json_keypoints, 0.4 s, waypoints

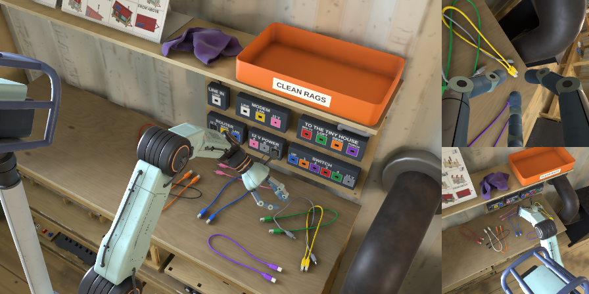R 523 -213 181, 3 -81 -59, -89 -29 36, 29, tips 0 -22 147, 20 11 146, -19 11 146. Base. Camera -347 -514 1298, 61 37 -70, 51 -86 0
{"arm": {"points": [519.7, -115.8, 251.9, 544.7, -205.5, 172.4, 501.2, -219.7, 189.8], "thumb": [0.0, -22.3, 146.8], "index": [19.6, 11.3, 146.5], "middle": [-19.5, 11.1, 146.4]}, "base": [0.0, 0.0, 0.000]}

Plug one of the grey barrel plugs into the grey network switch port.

{"arm": {"points": [557.0, -104.7, 128.5, 570.4, -200.3, 53.2, 525.7, -208.1, 70.9], "thumb": [0.0, -21.6, 146.7], "index": [19.7, 11.5, 146.4], "middle": [-18.9, 10.5, 146.6]}, "base": [-0.1, 0.0, 0.000]}
